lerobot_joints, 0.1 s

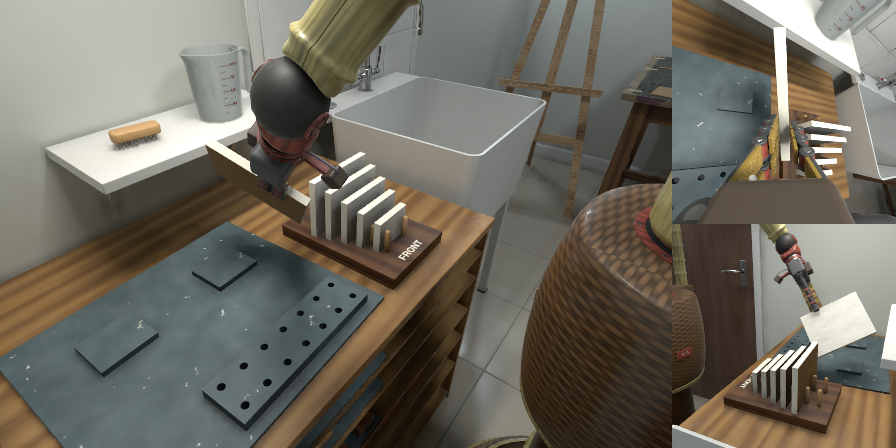R joints -45 -1 67 75 -68 46 76, 567 277 975, 63 -31 -72, 18 -83 52, 15. Torso joints 264. Base. Camera 42 613 1310, 62 -55 -56, -67 -75 -1
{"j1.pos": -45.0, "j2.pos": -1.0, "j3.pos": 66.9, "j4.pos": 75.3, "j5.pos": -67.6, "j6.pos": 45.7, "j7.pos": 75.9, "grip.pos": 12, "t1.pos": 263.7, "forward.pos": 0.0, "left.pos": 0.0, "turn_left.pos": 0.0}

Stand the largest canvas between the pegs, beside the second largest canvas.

{"j1.pos": -43.2, "j2.pos": 1.1, "j3.pos": 62.4, "j4.pos": 72.8, "j5.pos": -56.3, "j6.pos": 48.9, "j7.pos": 76.3, "grip.pos": 6, "t1.pos": 263.7, "forward.pos": 0.0, "left.pos": 0.0, "turn_left.pos": 0.0}
